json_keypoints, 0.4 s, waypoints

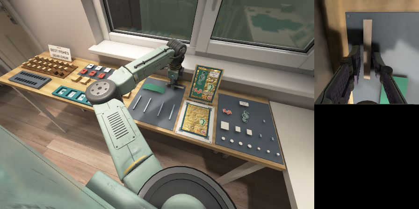R 792 223 24, 18 3 -98, -97 -15 -18, 23. Base. Camera 224 36 548, 56 30 -77, 46 -89 0
{"arm": {"points": [769.8, 219.9, 141.9, 812.3, 226.2, 27.8, 770.9, 219.9, 20.0]}, "base": [0.0, 0.0, 0.000]}

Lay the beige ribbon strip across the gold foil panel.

{"arm": {"points": [769.8, 219.9, 141.8, 806.5, 225.3, 26.7, 776.7, 220.7, 21.1]}, "base": [0.1, -0.2, 0.000]}
